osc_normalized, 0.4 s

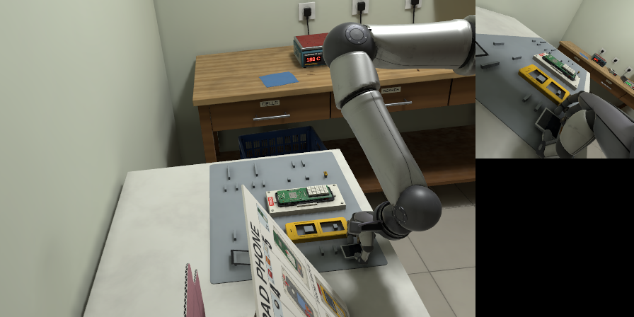R 382 -89 826, 29 -5 -96, -17 -99 0, 19, tips 14 16 91, 14 60 92, 6 37 59, -8 34 53. Base. Camera 696 491 1418, -16 -85 -50, -97 24 -9

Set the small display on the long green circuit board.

[-0.001, -0.002, 0.060, 0.000, 0.000, 0.000, 0.88, 0.000, 0.000, 0.000, 0.004, -0.004, -0.006, 0.000, 0.000, -0.019, 0.000, 0.000, -0.013, 0.000, 0.000, 0.000]
